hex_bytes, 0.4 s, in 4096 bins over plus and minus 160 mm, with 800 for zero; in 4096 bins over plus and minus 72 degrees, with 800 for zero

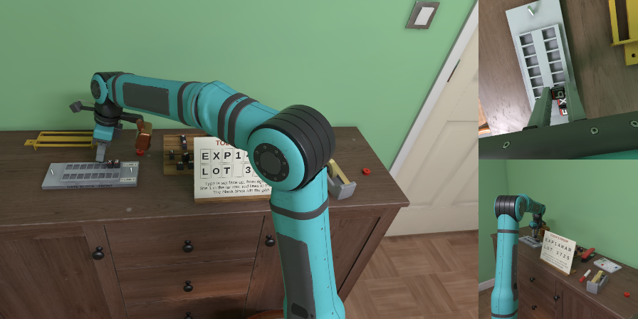R -349 675 778, -26 96 -8, -15 4 99, 21. Camera 745, 6 64 76, 100 -9 0

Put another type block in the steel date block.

7E080485B7FE7FF80EFFF
